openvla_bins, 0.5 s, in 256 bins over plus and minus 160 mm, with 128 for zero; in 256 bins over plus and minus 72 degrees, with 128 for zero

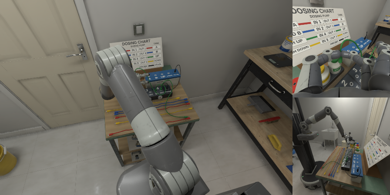R -84 -178 1031, 52 -51 69, 85 41 -33, 0, tips 0 -13 158, 30 108 169, 0 8 160, -30 112 168. Base. Head -28 50. Camera 1665, 0 -64 -77

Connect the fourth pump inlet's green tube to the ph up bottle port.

129 103 161 151 134 114 0 128 131 127 128 126 130 128 126 126 128 124 131 128 128 128 128 128
